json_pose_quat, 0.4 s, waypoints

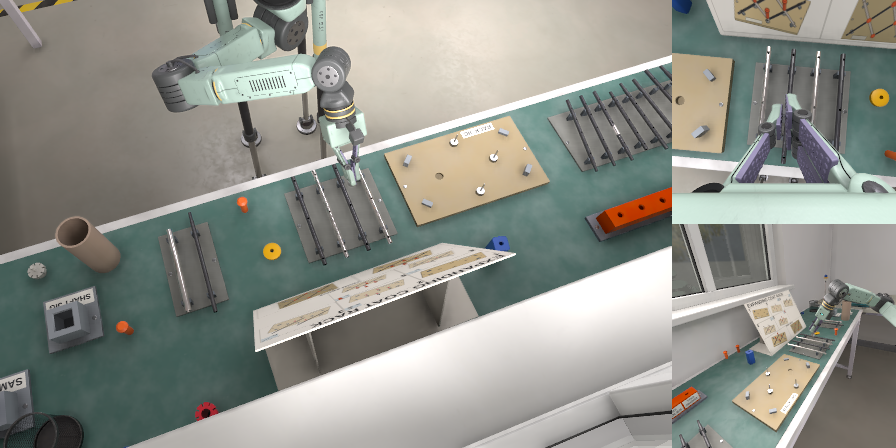R 714 40 136, 48 6 -87, 14 -99 0, 3. Base. Camera 1230 -176 1094, -39 14 -91, 29 96 2
{"arm": {"position": [0.714, 0.040, 0.136], "rotation": [0.015, -0.965, -0.067, -0.251], "gripper": 0.003}, "base": [0.000, 0.000, 0.000]}

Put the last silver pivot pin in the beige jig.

{"arm": {"position": [0.715, 0.188, 0.133], "rotation": [0.049, -0.949, -0.191, -0.247], "gripper": 0.000}}
